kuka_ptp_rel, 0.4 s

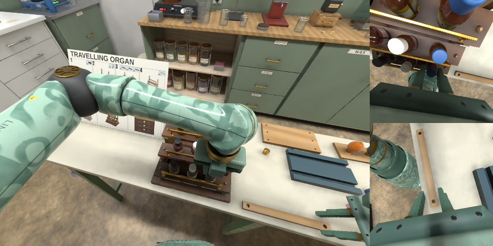R joints 49 114 -91 133 122 -34 -77, 220 -380 38, 12 46 -88, 97 -25 0, 33. L joints 97 -2 -96 105 117 -103 127, 337 -80 108, 0 0 -100, -23 -97 0, 28. Torso joints 268. Base. Head 0 50. Camera 173 0 518, 64 0 -77, 0 -100 0

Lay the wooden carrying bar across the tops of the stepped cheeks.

R: PTP_REL {A1 -2.07, A2 -3.85, A3 -0.45, A4 -0.83, A5 -5.68, A6 3.66, A7 3.34}
R: GRIP(0.2)
L: PTP_REL {A1 1.26, A2 0.12, A3 0.51, A4 0.45, A5 1.39, A6 -0.18, A7 0.28}
